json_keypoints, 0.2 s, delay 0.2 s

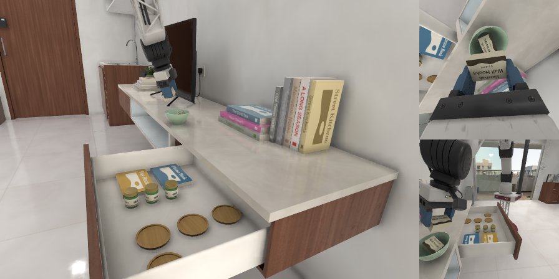R 1036 301 316, 31 -18 -93, 94 18 28, 58. Camera 98 -168 465, 90 27 -33, 30 -95 5
{"arm": {"points": [998.6, 322.9, 428.2, 999.1, 294.3, 305.2, 1073.0, 308.0, 327.3]}}

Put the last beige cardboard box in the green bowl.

{"arm": {"points": [1031.0, 323.5, 410.2, 1018.9, 288.7, 290.7, 1086.8, 304.1, 300.0]}}
